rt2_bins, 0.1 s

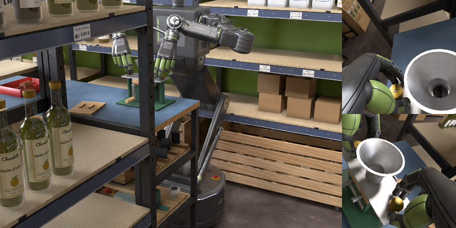R 505 34 137, -11 16 -98, 84 55 0, 28, tips 15 25 124, 24 69 125, 6 69 125, -10 41 65, -21 39 59. L 505 181 137, 8 -18 -98, -91 -41 0, 30, tips 15 -25 124, 24 -69 125, 6 -72 126, -10 -40 66, -21 -39 60. Base. Camera 2108 1171 607, -82 -48 -32, -50 87 -1

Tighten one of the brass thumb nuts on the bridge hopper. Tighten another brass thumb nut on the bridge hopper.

0 128 128 128 128 127 135 180 128 128 128 128 128 128 128 128 128 128 128 128 128 128 128 125 132 128 128 126 138 183 128 128 128 128 127 129 128 128 128 128 128 128 128 128 128 128 128 128
